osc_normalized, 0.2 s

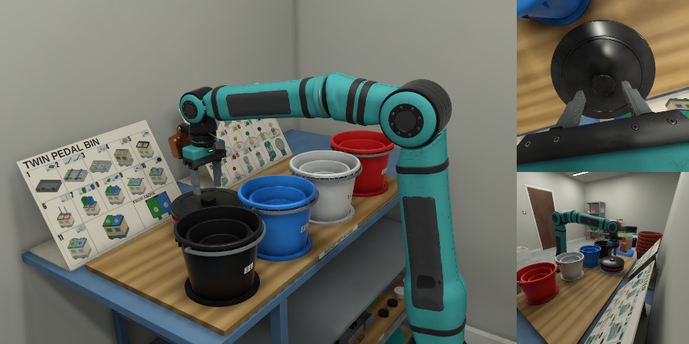R 690 44 142, 0 0 -100, 14 99 0, 62. Camera -248 1043 722, 56 -74 -37, -80 -59 -4

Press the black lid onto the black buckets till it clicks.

[-0.001, -0.001, -0.116, 0.000, 0.000, 0.000, -0.12]
